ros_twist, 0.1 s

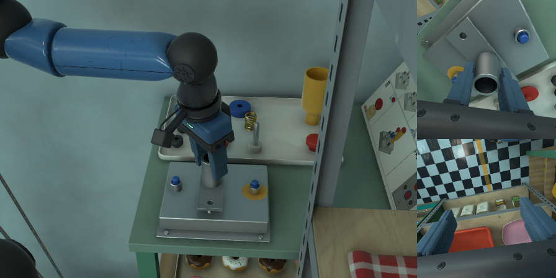R 341 -310 161, 0 0 -100, 0 100 0, 94. L 458 163 99, 11 10 -99, -68 73 0, 38. Base. Camera 518 -504 682, -7 78 -62, 100 9 -1

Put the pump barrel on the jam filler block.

right_twist: {linear: {x: 0.000, y: 0.000, z: 0.000}, angular: {x: 0.00, y: 0.00, z: 0.00}}
right_gripper: {position: 0.094}
left_twist: {linear: {x: 0.003, y: 0.002, z: -0.024}, angular: {x: 0.00, y: 0.00, z: 0.00}}
left_gripper: {position: 0.028}
cmd_vel: {linear: {x: 0.000, y: 0.000}, angular: {z: 0.00}}
